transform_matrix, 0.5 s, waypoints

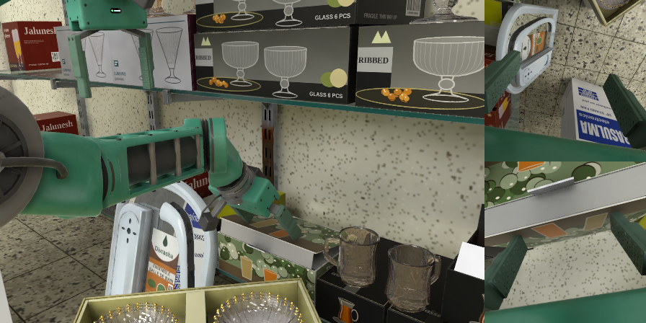R 517 -109 131, 64 0 -77, 0 100 0, 104. L 324 50 404, 1 -2 -100, -100 3 -1, 104. Camera -38 -558 473, 70 65 -29, 67 -74 -3
right matrix: -0.772 0.001 0.635 0.517 0.001 1.000 0.001 -0.109 -0.635 0.001 -0.772 0.131; gripper: 0.104
left matrix: -0.031 -0.999 0.011 0.324 -0.999 0.031 -0.022 0.050 0.022 -0.012 -1.000 0.404; gripper: 0.104

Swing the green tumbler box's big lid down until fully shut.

right matrix: -0.776 0.000 0.631 0.514 0.002 1.000 0.001 -0.109 -0.631 0.002 -0.776 0.102
left matrix: -0.031 -0.999 0.012 0.325 -0.999 0.031 -0.022 0.050 0.022 -0.012 -1.000 0.404
